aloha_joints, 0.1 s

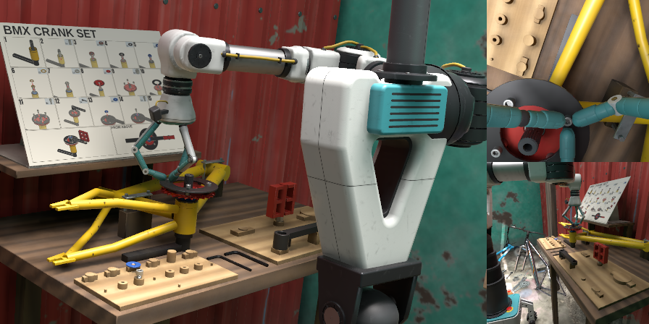R joints 96 24 -89 104 92 -92 80, 573 -5 125, 0 0 -100, 100 -1 0, 9, tips 0 -10 166, 10 6 167, -10 5 167. Torso joints 308. Base. Camera -675 800 531, 76 -61 -22, -60 -79 11
[1.671, 0.428, -1.548, 1.807, 1.601, -1.600, 1.390, 0.05, 0.000, -0.010, 0.166, 0.010, 0.006, 0.167, -0.010, 0.005, 0.167, 0.308, 0.000, 0.000, 0.000]

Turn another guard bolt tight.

[1.662, 0.428, -1.532, 1.805, 1.598, -1.613, 0.820, 0.06, 0.000, -0.012, 0.167, 0.010, 0.006, 0.167, -0.011, 0.006, 0.167, 0.308, 0.000, 0.000, 0.000]
